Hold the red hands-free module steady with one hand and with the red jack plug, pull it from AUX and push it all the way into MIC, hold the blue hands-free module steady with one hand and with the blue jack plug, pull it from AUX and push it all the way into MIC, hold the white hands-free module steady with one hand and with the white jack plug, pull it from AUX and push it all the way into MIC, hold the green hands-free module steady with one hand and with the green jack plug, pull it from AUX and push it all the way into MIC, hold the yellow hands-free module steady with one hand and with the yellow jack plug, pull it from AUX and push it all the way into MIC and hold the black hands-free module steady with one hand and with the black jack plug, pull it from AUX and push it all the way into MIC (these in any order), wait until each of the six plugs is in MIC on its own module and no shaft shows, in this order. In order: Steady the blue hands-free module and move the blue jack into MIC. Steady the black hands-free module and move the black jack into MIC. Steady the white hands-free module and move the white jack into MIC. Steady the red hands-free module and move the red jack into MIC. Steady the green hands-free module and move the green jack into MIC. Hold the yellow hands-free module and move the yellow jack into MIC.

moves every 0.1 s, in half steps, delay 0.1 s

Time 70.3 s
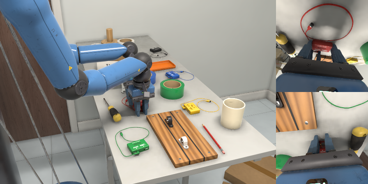C529 R500658490498600505407500463022e449590428 L498655507517588457593500537064e411593512

R523500513
R515500510
R510498508
hold
hold
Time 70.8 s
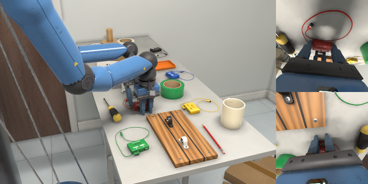C529 R505658493498600504407500463022e453587431 L498655507517588457593500537064e411593512

hold
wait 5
R499500504
R496500509
R495498513
R494498515
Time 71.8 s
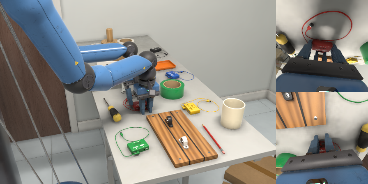C529 R505658494498600504407500463022e453587432 L498655507517588457593500537064e411593512

R493498519
R492500521
R492500521
R493498519
R495498513
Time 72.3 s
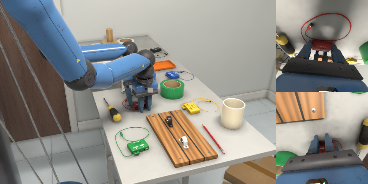C529 R503658498499600503407500463022e454586435 L498655508517589458593500538064e411593512

R496498509
R500498500
R503498493
R503498493
hold
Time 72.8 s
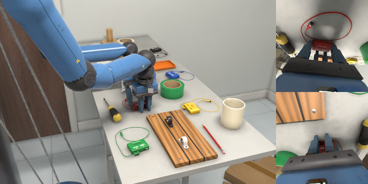C529 R504658497498600504407500463022e454586434 L498655507517588457593500537064e411593512

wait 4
R501498496
hold
hold
hold
R501498498500500500524
hold
hold
hold
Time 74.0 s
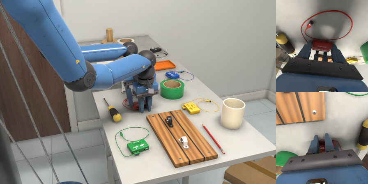C529 R504658497498600504407500463022e454587434 L498655507518588456593500537064e411593512

hold
hold
R498500499
hold
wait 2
R498496499
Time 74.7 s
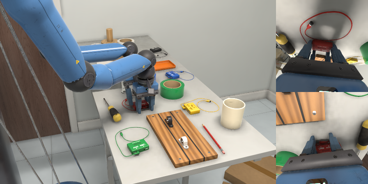C529 R504657496498600504407500463046e454587433 L498655507517588457593500537064e411593512

R497494497
R498488495
R498480495
R498474495
R497472497
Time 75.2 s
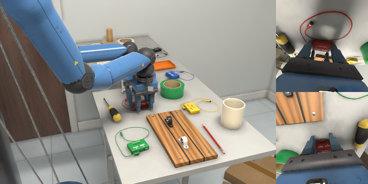C529 R503654495498600505407500463046e453587432 L498655507517588457593500537064e411593512

R498480499
R498492499
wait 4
R500500500500500500522 L500500500500500500516
hold
hold
